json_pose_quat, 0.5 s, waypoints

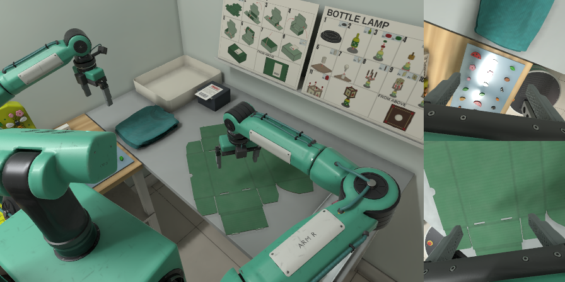R 563 -29 125, 11 11 -99, 71 -71 0, 110. L 469 504 248, 0 0 -100, 0 -100 0, 110. Base. Camera -18 -377 837, 58 45 -67, 57 -82 -5
{"right": {"position": [0.563, -0.029, 0.125], "rotation": [0.029, -0.921, -0.383, -0.071], "gripper": 0.110}, "left": {"position": [0.469, 0.504, 0.248], "rotation": [0.001, 1.000, 0.000, -0.001], "gripper": 0.110}, "base": [0.000, 0.000, 0.000]}

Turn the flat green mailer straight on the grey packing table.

{"left": {"position": [0.546, 0.450, 0.264], "rotation": [-0.039, 0.961, -0.275, -0.004]}}
